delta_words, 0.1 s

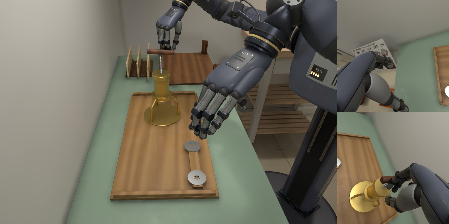R 8 323 860, 0 100 0, -72 0 -69, 13, tips 14 32 125, 23 60 125, 6 61 126, -10 40 66, -21 39 60. L 97 281 377, 0 100 0, 86 0 51, 96, tips 15 12 123, 21 -106 124, 4 -106 125, -13 -107 122, -28 -104 102. Base. Camera 622, -1 58 81, 100 1 0

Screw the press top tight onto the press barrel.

R left 6 up 17 near 5 ccw 3 open 11t500492500i500510501m500508500r500500499l501500499 L left 1 B500500500
